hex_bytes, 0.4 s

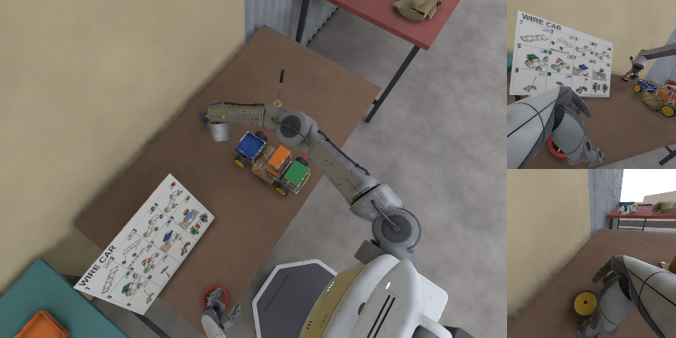R -163 1164 723, -50 81 30, 54 2 84, 56, tips 11 2 134, 17 100 136, 7 47 80, -11 44 71. L -67 1111 -13, 45 64 62, 81 0 -59, 39, tips 12 -13 134, 16 -89 135, 7 -47 80, -11 -43 72. Base. Camera 1204, 1 93 38, 100 -1 0

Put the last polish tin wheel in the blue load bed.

7DB8018F18017EE8018A57FA82E8008017C78038008008008008008007FE7FC8018008008009E0800800800800800800800800800800800800800800800
